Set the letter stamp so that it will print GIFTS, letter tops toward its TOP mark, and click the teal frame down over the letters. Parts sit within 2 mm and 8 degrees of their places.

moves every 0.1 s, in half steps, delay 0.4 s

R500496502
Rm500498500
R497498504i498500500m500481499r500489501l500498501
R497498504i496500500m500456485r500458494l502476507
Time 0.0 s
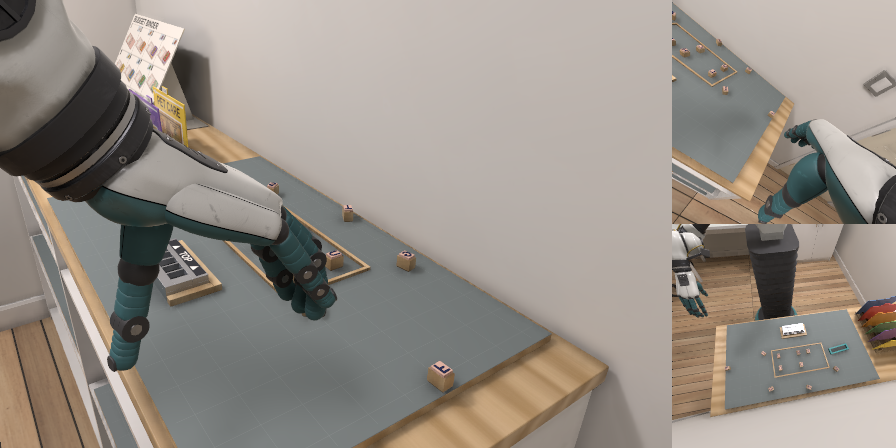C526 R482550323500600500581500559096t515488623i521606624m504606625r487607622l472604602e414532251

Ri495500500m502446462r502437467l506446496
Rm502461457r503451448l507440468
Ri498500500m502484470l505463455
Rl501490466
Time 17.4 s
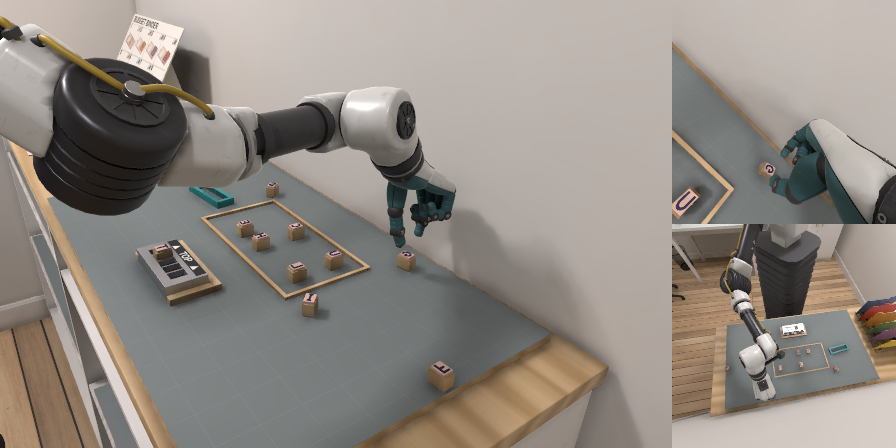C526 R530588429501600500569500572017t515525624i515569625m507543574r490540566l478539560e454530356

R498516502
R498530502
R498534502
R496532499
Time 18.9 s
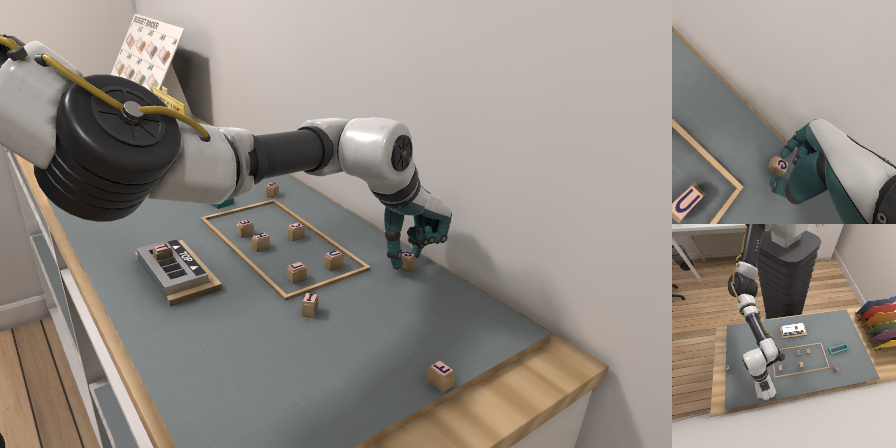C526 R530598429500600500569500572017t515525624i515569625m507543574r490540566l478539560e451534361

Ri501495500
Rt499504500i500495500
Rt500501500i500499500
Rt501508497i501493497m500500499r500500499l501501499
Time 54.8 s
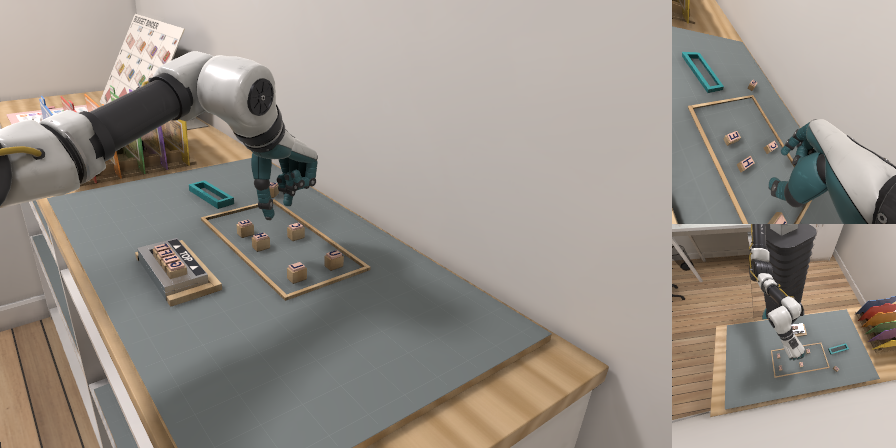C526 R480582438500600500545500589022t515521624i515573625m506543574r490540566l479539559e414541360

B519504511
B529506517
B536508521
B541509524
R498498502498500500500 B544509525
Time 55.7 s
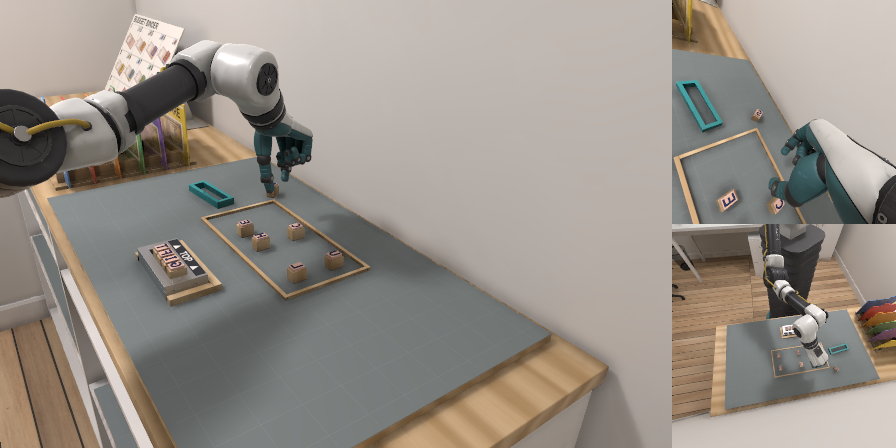C526 R477582468500600500538500592022t515521624i515573625m506543574r490540566l479539559e416541382

R497494493 B514503509
hold
hold
hold
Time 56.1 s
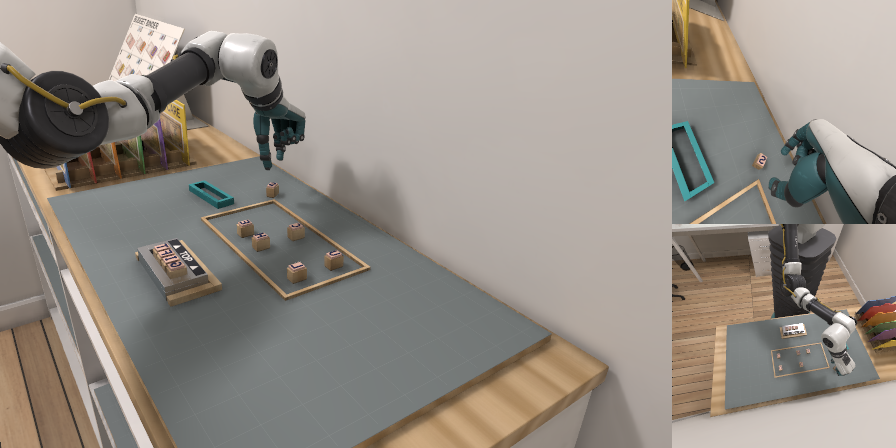C526 R473582493500600500532500595022t515521624i515573625m506543574r490540566l479539559e417541404

hold
hold
hold
hold
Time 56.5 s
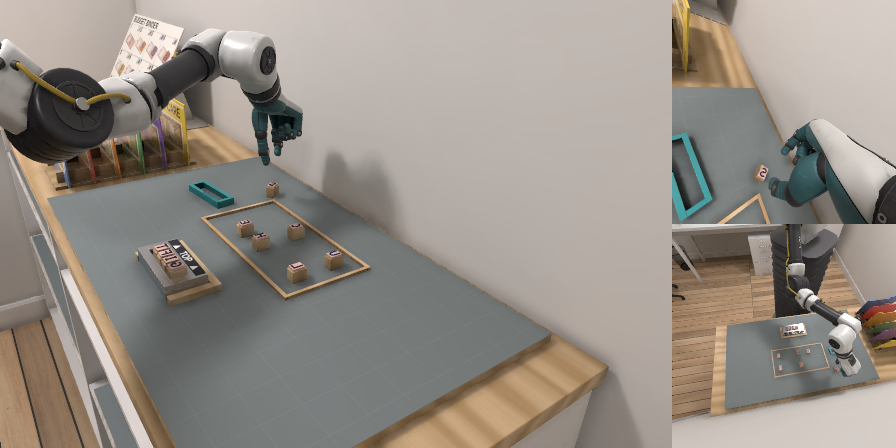C526 R472582496500600500531500595022t515521624i515573625m506543574r490540566l479539559e418541409

hold
hold
hold
R496506497
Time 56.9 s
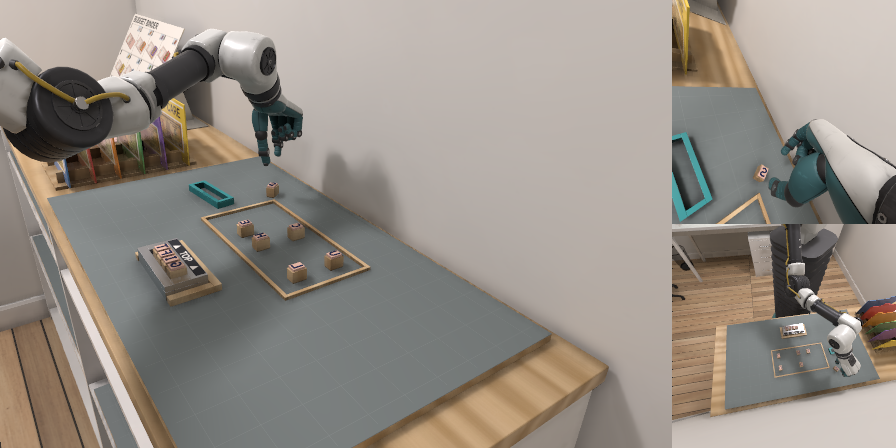C526 R472582496500600500531500595022t515521624i515573625m506543574r490540566l479539559e417541410

R497518495
R497534495
R496542497
R496548499
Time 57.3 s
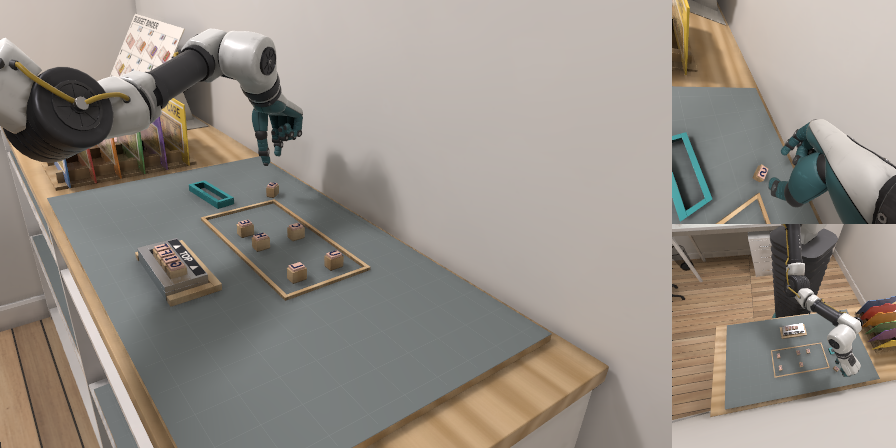C526 R472582496500600500531500595022t515521624i515573625m506543574r490540566l479539559e417541410

R498546498
R498536498
R496524499
R496510499
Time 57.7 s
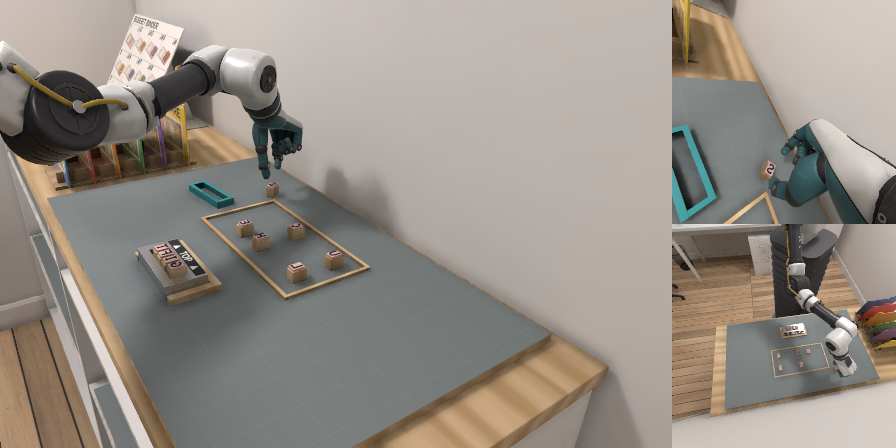C526 R472590496500600500531500595022t515521624i515573625m506543574r490540566l479539559e416542410

hold
R498496498
hold
hold
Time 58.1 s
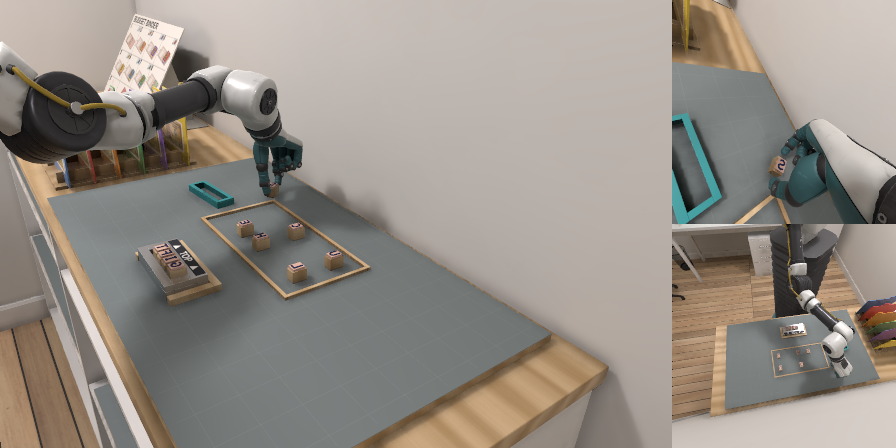C526 R472598496500600500531500595022t515521624i515573625m506543574r490540566l479539559e414542411

Rt500504500i500496500
hold
Ri500495500
Rt500503500i500495500
Ri500495500
Rt500503500i500495500
Rt500503500i500495500
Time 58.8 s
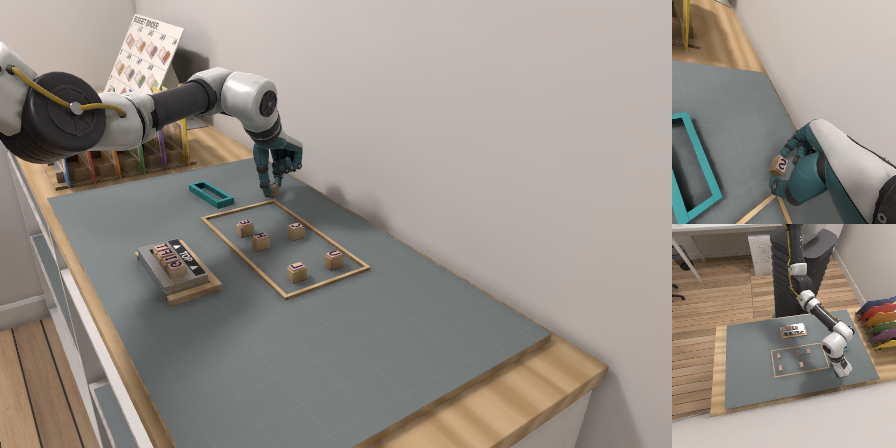C526 R472598496500600500531500595018t515524624i515571625m506543574r490540566l479539559e414542412

Ri500495500
Ri500496499
Rt500509498i501490497m500500498r500500498l500501498
Rt501517495i503483494m500500497r500500497l500500497
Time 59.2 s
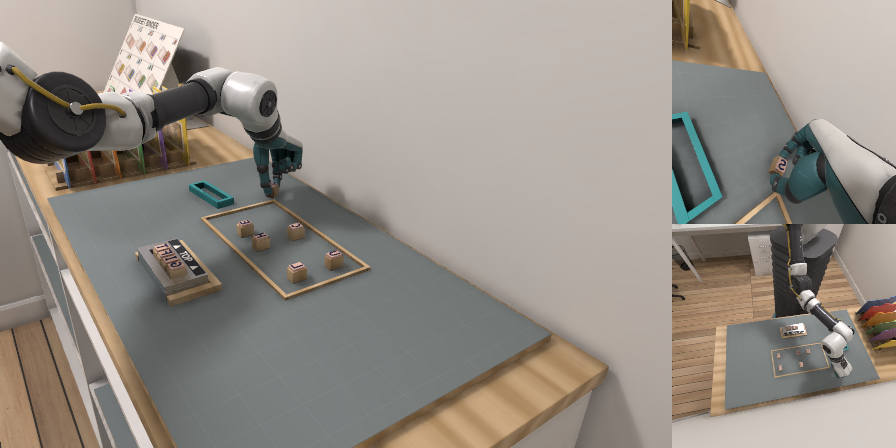C526 R472598496500600500531500595013t515527624i515565625m506543574r490540566l479539559e414542412

Rt502520494i503482493m500500497r500500497l501500497
R498488500t502521494i503481493m500500497r500500497l501501498
R498474500t502520494m500500497r500500497l501501498
R495456495m500500497r500500497l500500498
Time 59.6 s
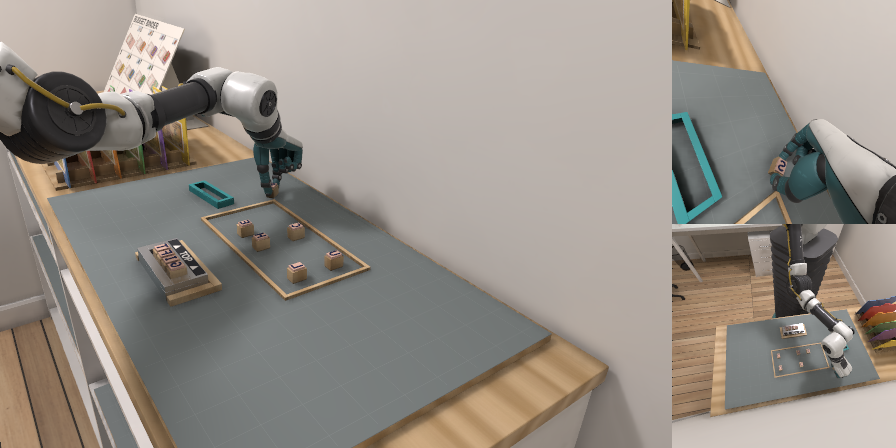C526 R472598496500600500531500595010t515527624i515562625m506543573r490540565l479539558e414542412

R486442487500502500500m500500497r500500497l500500498
R471436477500508500500
R454440462500514500500m500500497r500501498l500501498
R436454445500520500500
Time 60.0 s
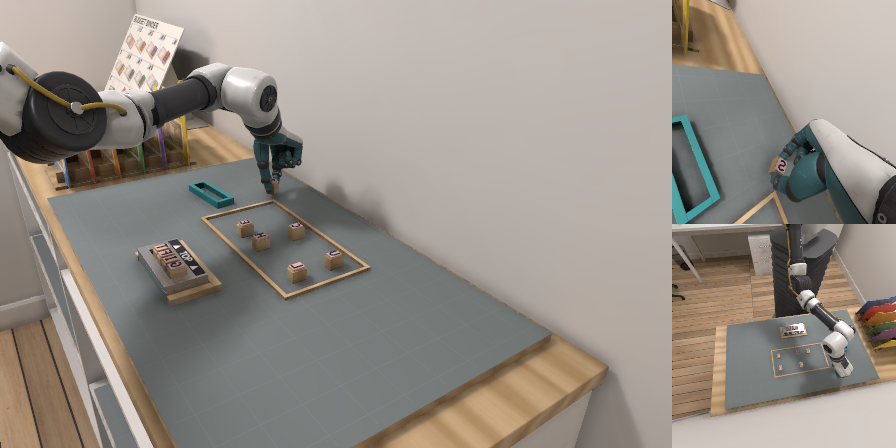C526 R472595496500600500531500595009t515528624i515562625m506544569r490540561l479540555e414542411

R422476432500524500500m500500497r499501498l500501498
R413492426500526502500
R410498424500526502500
R413498426500526502500m500501499r500502499l500501499
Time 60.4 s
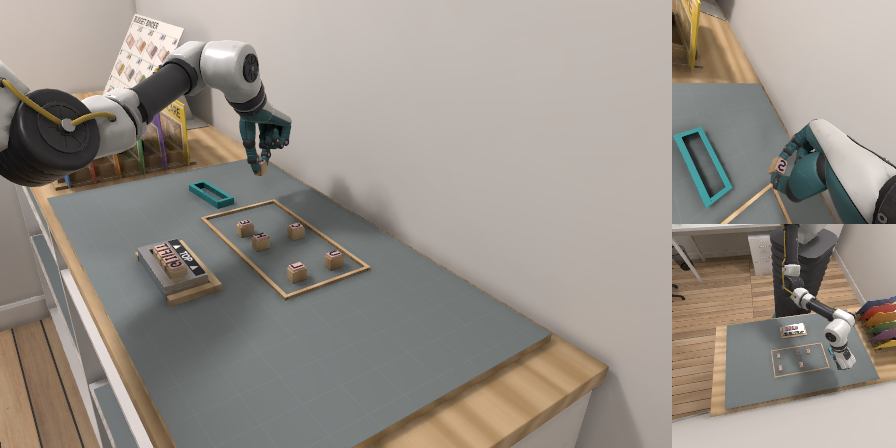C526 R465583490501600500538500593009t515528624i515562625m506544566r491541558l479540553e415546402

R422498432498524502500
R436500446498520502500
R454500462498514500500
R473500479
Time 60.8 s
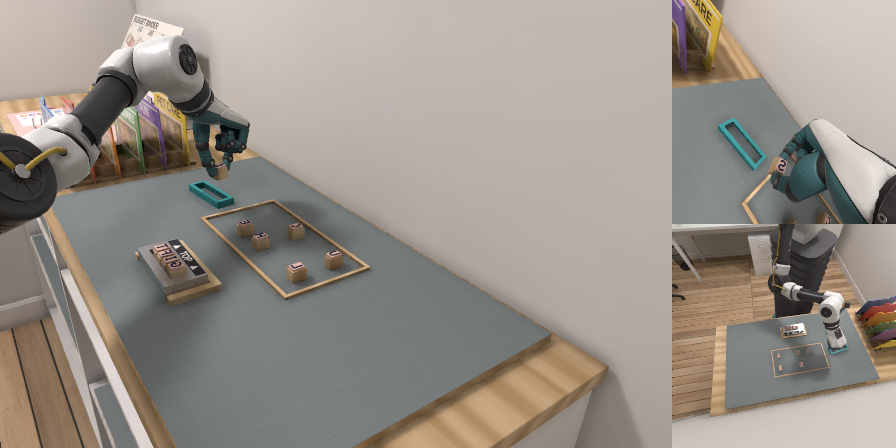C526 R448582475501600501554499584009t515528624i515562625m506544563r490541556l478541551e409553384

R487500492500502500500
R496500499
hold
hold
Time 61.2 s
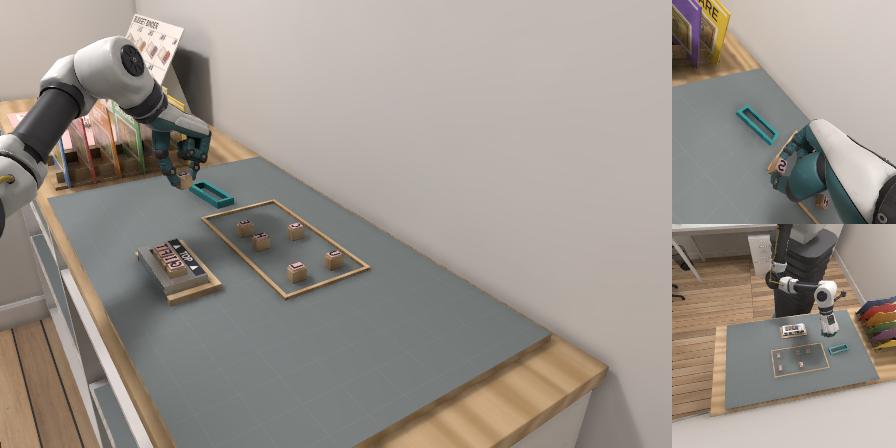C526 R437581465501600500564499577010t515528624i515562625m506545563r490543556l478542550e399558374

hold
hold
R497498504
hold
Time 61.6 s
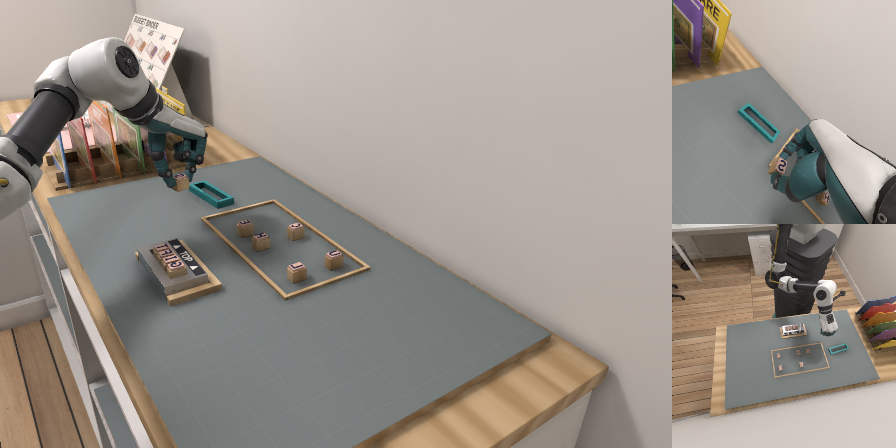C526 R436582465500600500565500576010t515528624i515562625m506545563r490543556l478542550e398558373

hold
hold
B499502495
B497507482
B493514464
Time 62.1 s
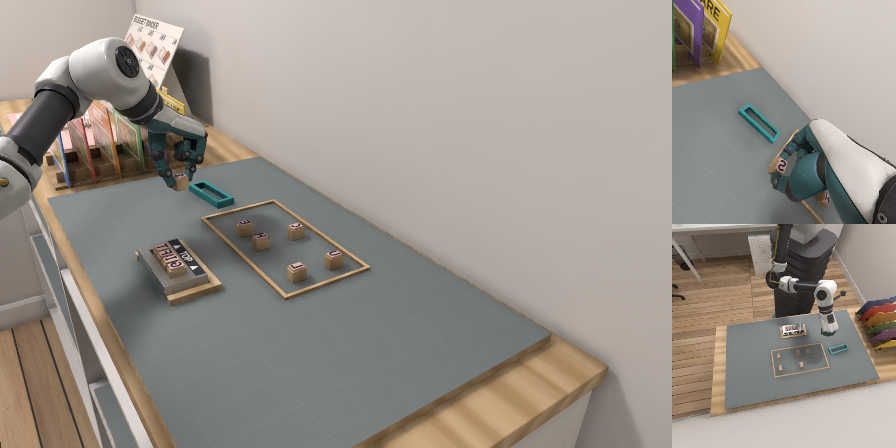C526 R436582465500600500565500576010t515528624i515562625m506545563r490543556l478542550e397559373

R492494499500500500500 B490521448
B488525439
B488526437
B489523442
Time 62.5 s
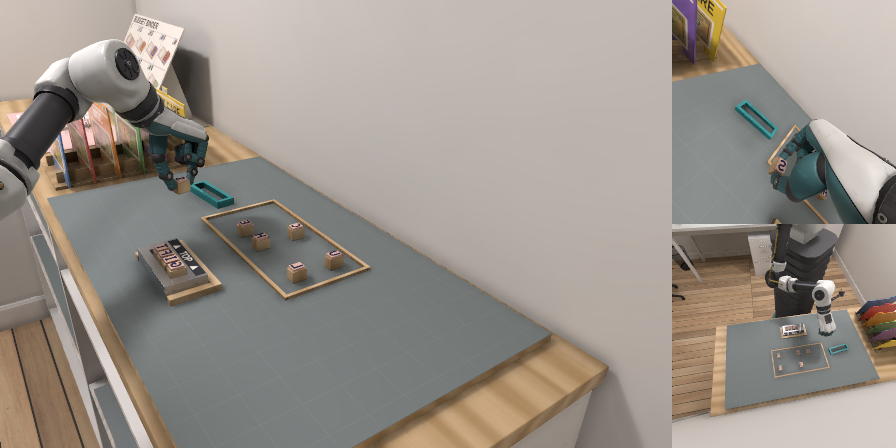C526 R438582461500600500567500574010t515528624i515562625m506545563r490543556l478542550e396559372

B492518454
B495511471
hold
hold
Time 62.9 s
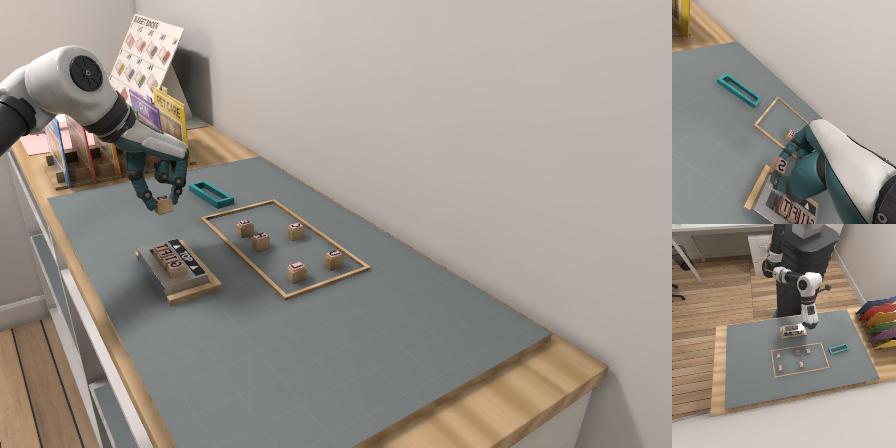C526 R435581438500600500579500561010t515528624i515562625m506545563r490543556l478542550e381559359

hold
hold
hold
R496500501
